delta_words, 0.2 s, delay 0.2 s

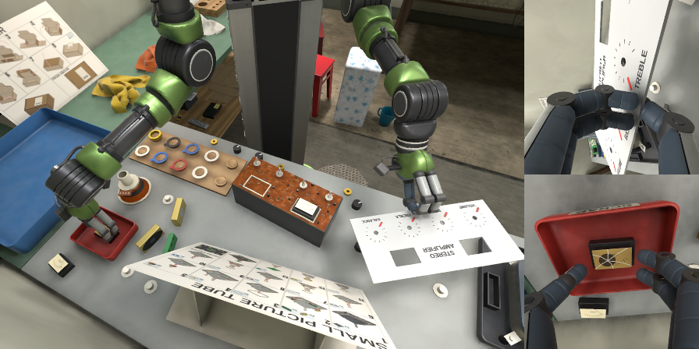R -453 656 307, -6 99 -11, 89 0 -45, 55, tips 0 -36 146, 12 36 146, -12 35 146. L 314 518 252, 13 40 -91, -5 92 40, 0, tips 0 21 147, 12 14 118, -12 15 118. Base. Camera 703, -3 81 58, 100 4 0

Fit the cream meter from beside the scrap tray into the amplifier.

R left 63 up 14 near 56 cw 6 open 15t500492500i500507500m500507500 L right 0 tipaway 0t500484494i500504497m500503499 B500500500
